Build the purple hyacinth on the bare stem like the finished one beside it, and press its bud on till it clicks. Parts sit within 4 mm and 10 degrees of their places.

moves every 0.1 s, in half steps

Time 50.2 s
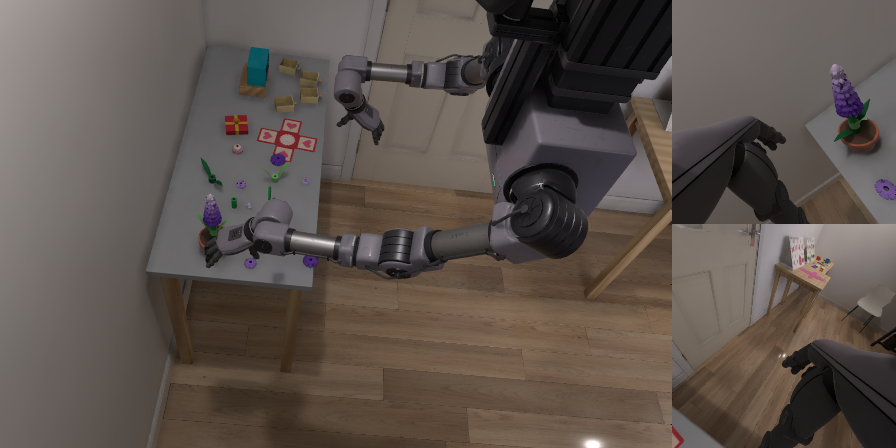C553 R551816580478596520598521507096t515488623i526605624m505606625r484606622l460602603e613751572 L468825463500600500600500497096t515512623i526395624m505394625r484394622l460398603e564755426

hold
Rm500498500
Rm500481499r501490501l500498501
Rm500456485r504458494l505476507
Rm500446462r505437467l511447495
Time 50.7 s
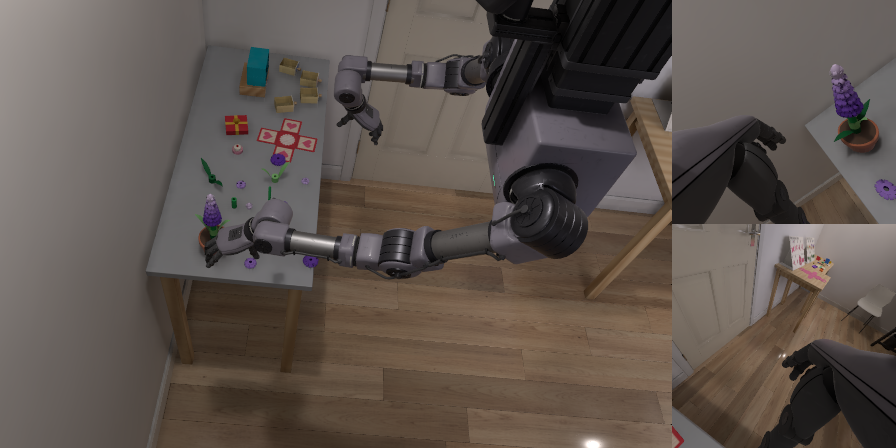C553 R551816580478596520598521507091t515488623i526605624m505582622r486588622l462595607e613751572 L468825463500600500600500497096t515512623i526395624m505394625r484394622l460398603e564755426

Ri500499500m500461457r503451447l512441467
Rm500484470r501479455l507464454
Rm500496488l501491467
Ri500501500m500499494r500501493l499502486
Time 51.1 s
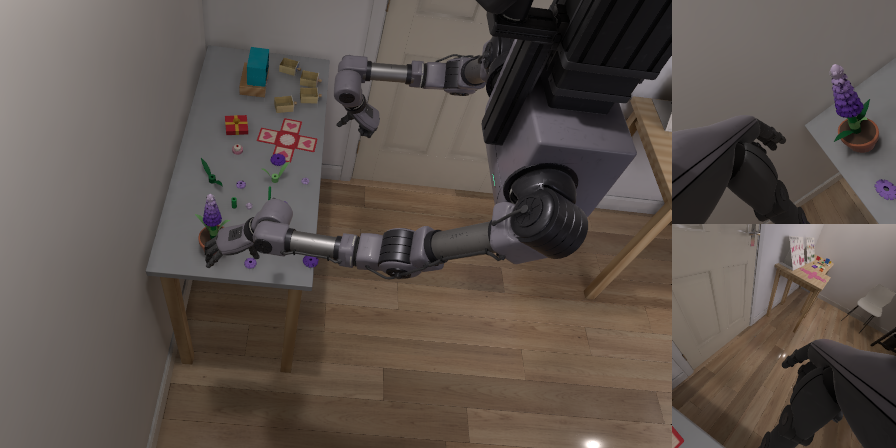C553 R551816580478596520598521507072t515488623i526604625m505544579r489539569l473537566e613751572 L468825463500600500600500497096t515512623i526395624m505394625r484394622l460398603e564755426

Rm500500496l500501494
Rm500500497
R497504495497500503500
R493508489496502507500
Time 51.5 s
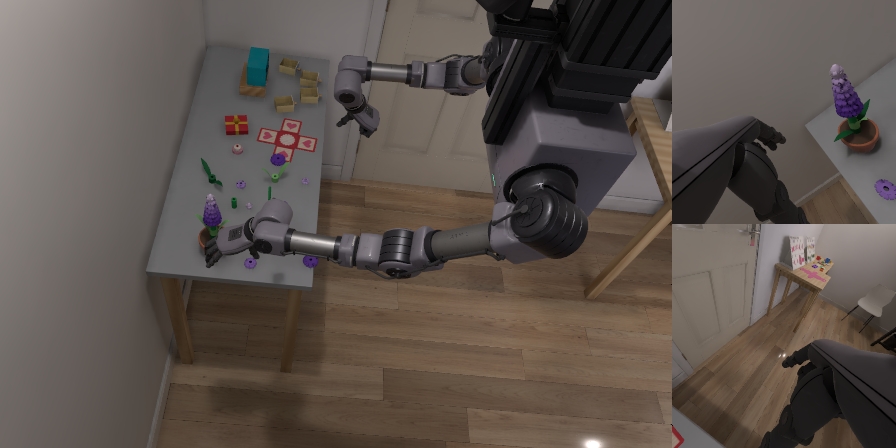C553 R551816580478596520598521507072t515488623i526605624m505544575r489540566l473538560e613751572 L468825463500600500600500497096t515512623i526395624m505394625r484394622l460398603e564755426

R487512481493504510500
R481516473487506515500
R475518467483508520500
R471520460480512525500
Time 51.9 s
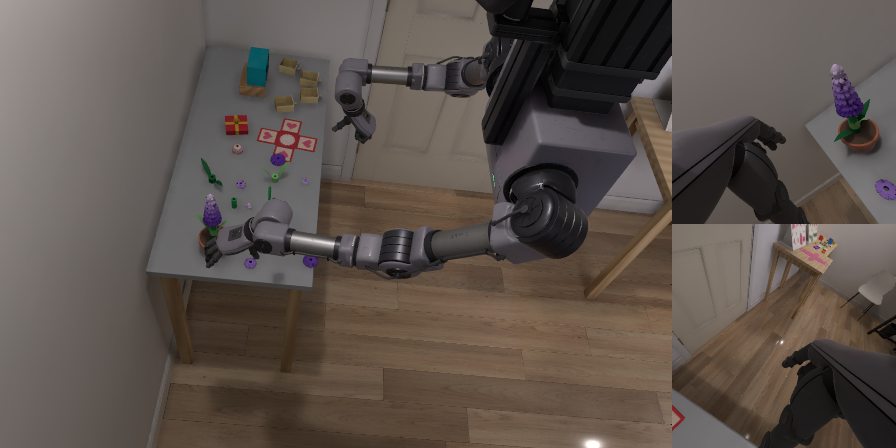C553 R546819575469594513595532500072t515488623i526605625m505544575r489540566l473538560e613752571 L468825463500600500600500497096t515512623i526395624m505394625r484394622l460398603e564755426

R465518451477516528500
R459516443473520533500
R450510438468526536500
R441500434465532539500
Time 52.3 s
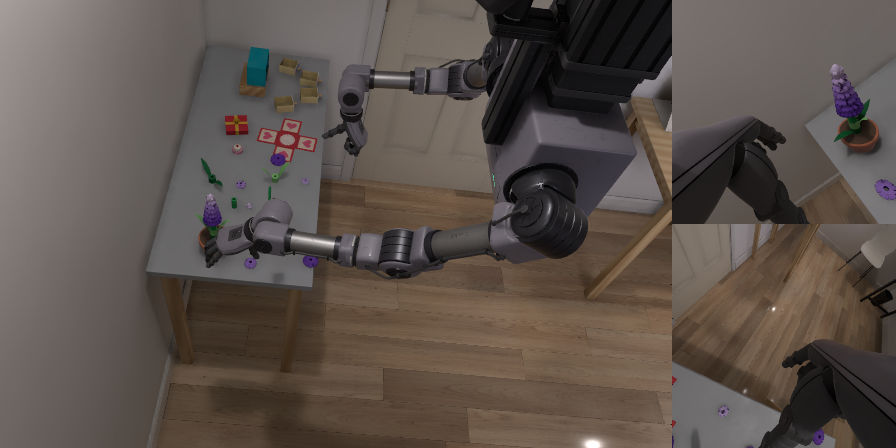C553 R537822563450586502584550480072t515488623i526605625m505544575r489540566l473538560e615753570 L468825463500600500600500497096t515512623i526395624m505394625r484394622l460398603e564755426

R433486431464538543500
R427470431461544544500
R421454431454550547500
R418440439448556545500
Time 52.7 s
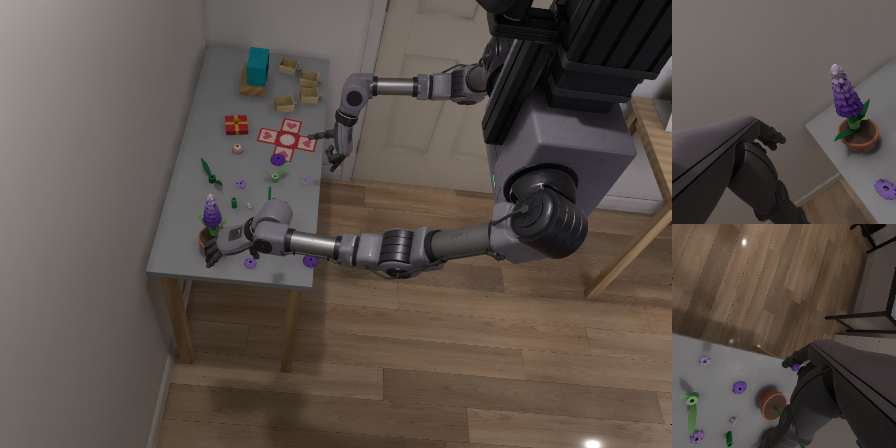C553 R521816549426568500555561443072t515488623i526605625m505544575r489540566l473538560e618755568 L468825463500600500600500497096t515512623i526395624m505394625r484394622l460398603e564755426

R419428450443562543500
R425418466437568541500
R430410483434570538500
R439400496426574536500
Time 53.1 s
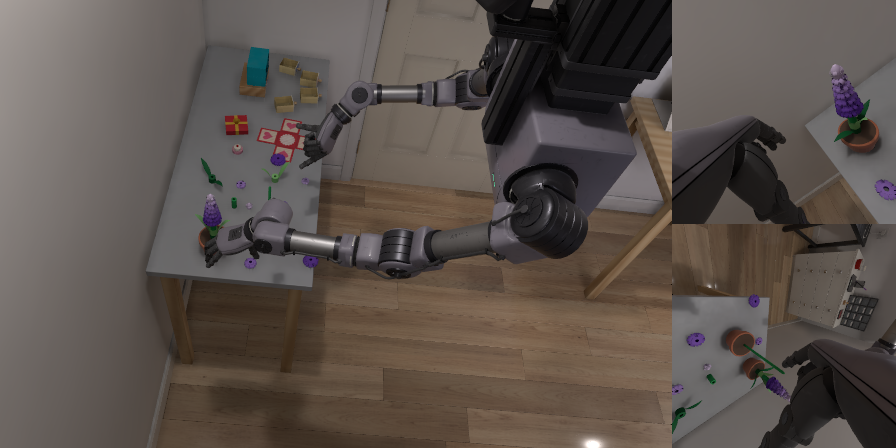C553 R505799542413548514504536407072t515488623i526605625m505544575r489540566l473538560e622757565 L468825463500600500600500497096t515512623i526395624m505394625r484394622l460398603e564755426

R444386504422572535500
R457374510416572535500
R469370518410568535500
R485374529406566534500
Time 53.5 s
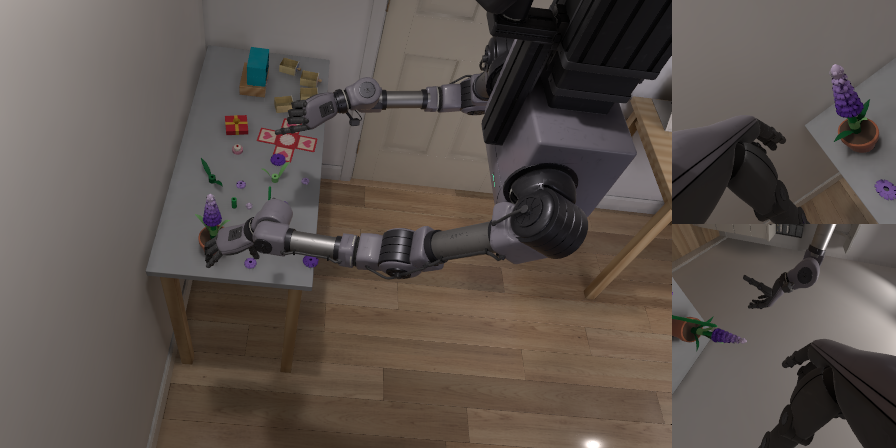C553 R496775545415542532455476414072t515488623i526605625m505544575r489540566l473538560e625758562 L468825463500600500600500497096t515512623i526395624m505394625r484394622l460398603e564755426

R498386541402564532500
R510400549403560531500
R523416555399558529500
R532434560401556530500
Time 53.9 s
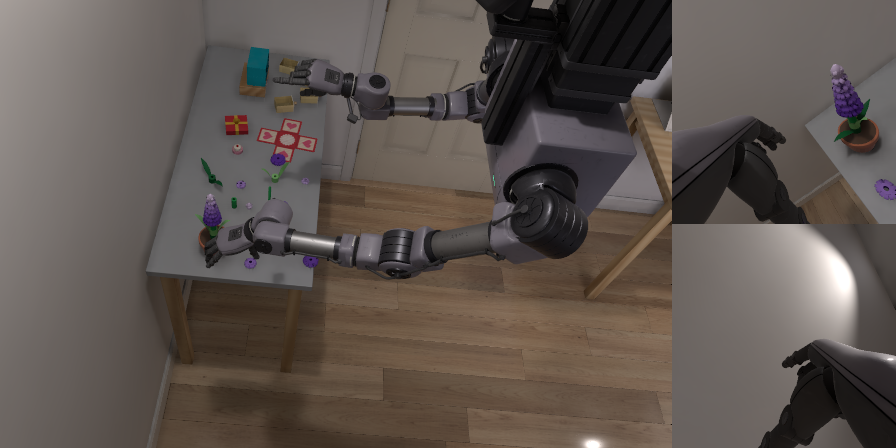C553 R498755555421550535441423475072t515488623i526605625m505544575r489540566l473538560e629761558 L468825462500600500600500497096t515512623i526395624m505394625r484394622l460398603e564755426

R541458565401554528500
R545484564402554524500
R550506562406552519500
R554522555409552516500
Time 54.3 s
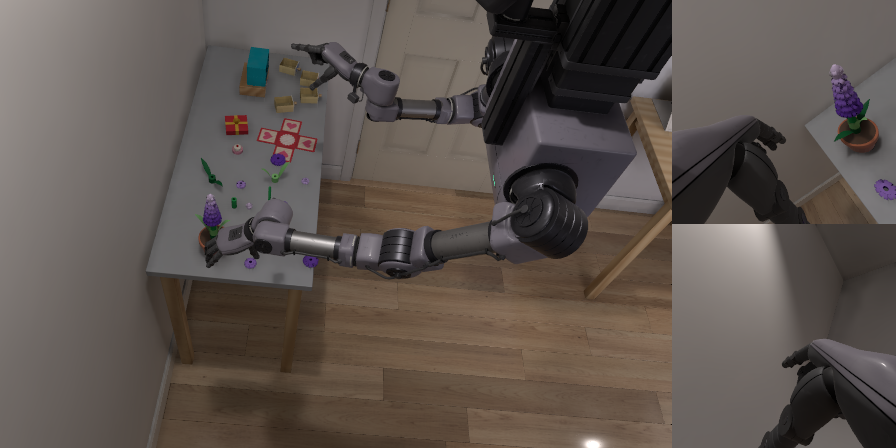C553 R507751568423559525459424551072t515488623i526605625m505544575r489540566l473538560e632762555 L468825462500600500600500497096t515512623i526395624m505394625r484394622l460398603e564755426

R555532544419548513500
R554540534427546511500
R556544523433546506500
R554544515441542503500
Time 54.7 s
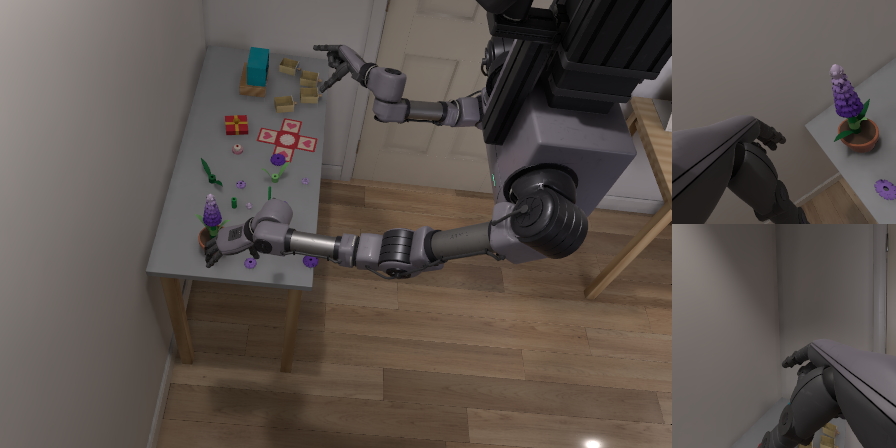C553 R518759575425564517488462592072t515488623i526605625m505544575r489540566l473538560e635762553 L468825463500600500600500497096t515512623i526395624m505394625r484394622l460398603e564755426

R550542507448538500500
R547538504456534499500
R542536498461532498500
R537530497470526497500
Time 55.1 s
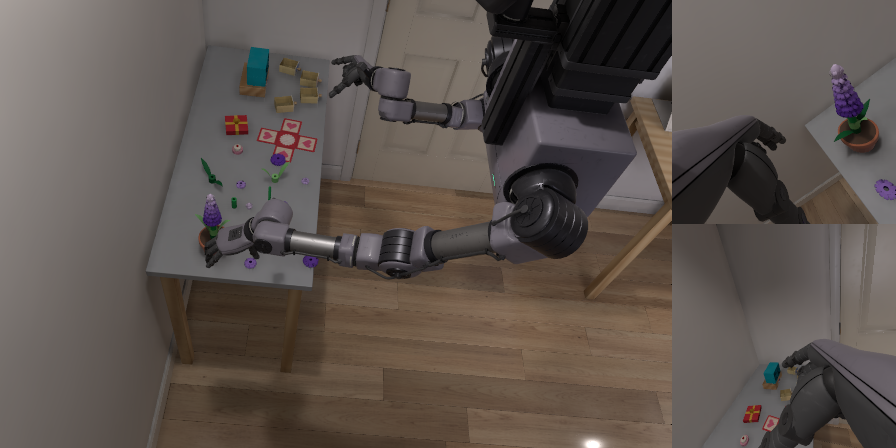C553 R528768576429569512512495599072t515488623i526605625m505544575r489540566l473538560e637763551 L468825463500600500600500497096t515512623i526395624m505394625r484394622l460398603e564755426

R529522494476520497500
R525518495482516497500
R518512497488512498500
R509508499492506498500
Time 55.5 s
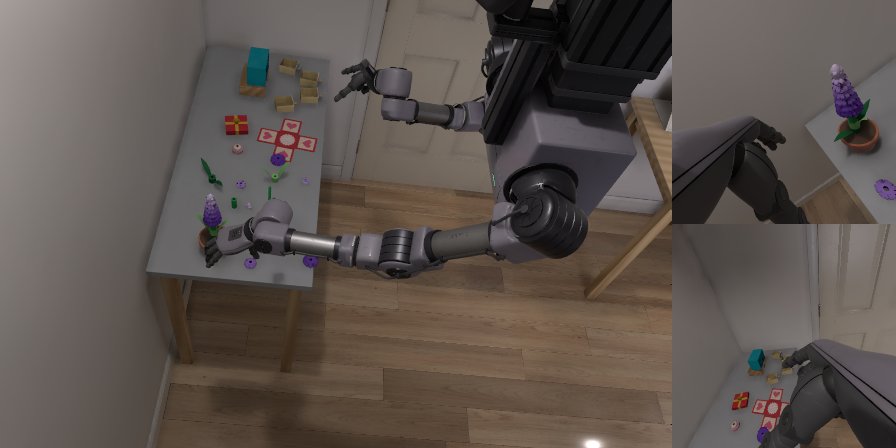C553 R534772575431571511524508597072t515488623i526605625m505544575r489540566l473538560e637763549 L468825463500600500600500497096t515512623i526395624m505394625r484394622l460398603e564755426

hold
R500500500500500500500
hold
hold
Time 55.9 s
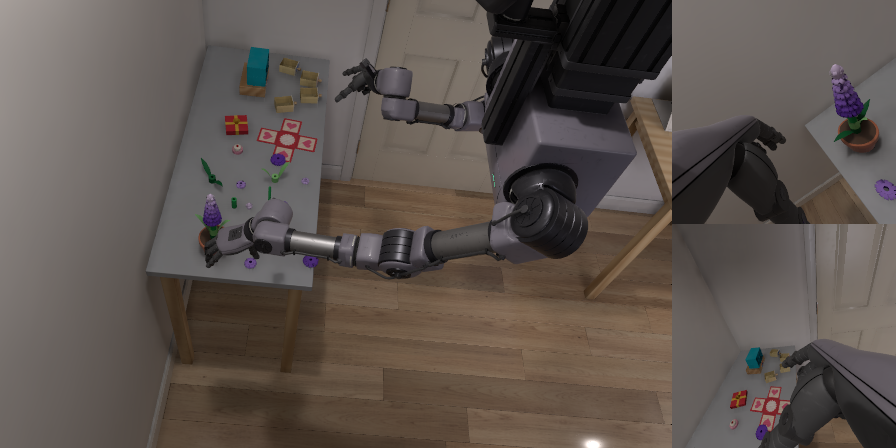C553 R534772575431572511525509597072t515488623i526605625m505544575r489540566l473538560e637763549 L468825463500600500600500497096t515512623i526395624m505394625r484394622l460398603e564755426

B500500501
B501497509
B502492522
B504485537
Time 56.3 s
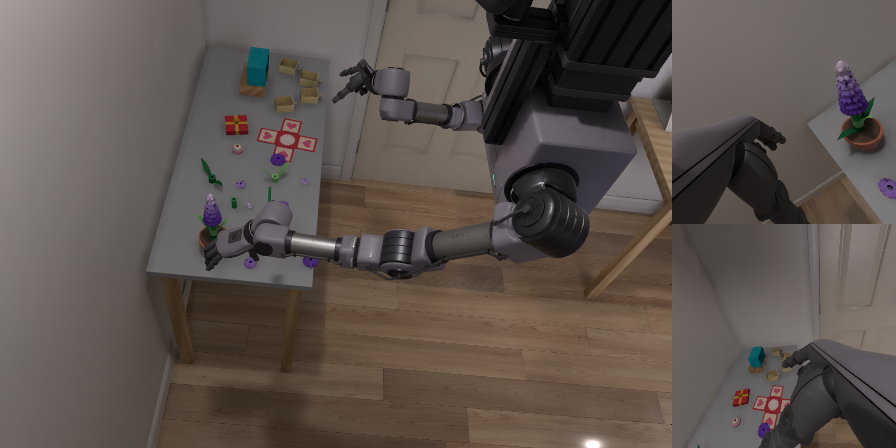C553 R531772574431572509522509597072t515488623i526605625m505544575r489540566l473538560e635763551 L468825460500600500600500500096t515512623i526395624m505394625r484394622l460398603e565755426

B506480551
B507477562
B508474571
B509472575
